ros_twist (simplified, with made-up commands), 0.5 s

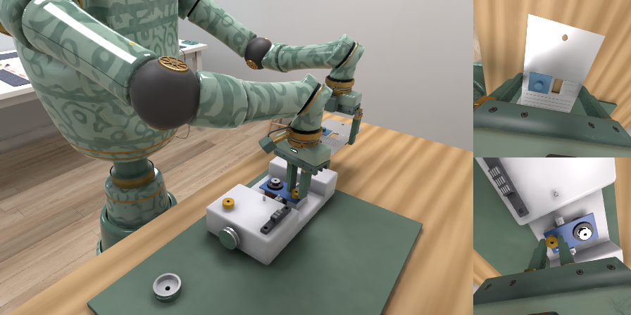R 497 -84 86, 0 0 -100, -86 52 0, 22. L 543 159 118, 0 -1 -100, 94 -34 0, 106. Base. Camera 561 -682 513, -28 82 -51, 95 32 0

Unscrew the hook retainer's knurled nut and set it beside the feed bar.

right_twist: {linear: {x: 0.000, y: -0.001, z: 0.001}, angular: {x: 0.00, y: 0.00, z: 1.99}}
right_gripper: {position: 0.011}
left_twist: {linear: {x: 0.000, y: 0.000, z: 0.000}, angular: {x: 0.00, y: 0.00, z: 0.00}}
left_gripper: {position: 0.095}
cmd_vel: {linear: {x: 0.000, y: 0.000}, angular: {z: 0.000}}
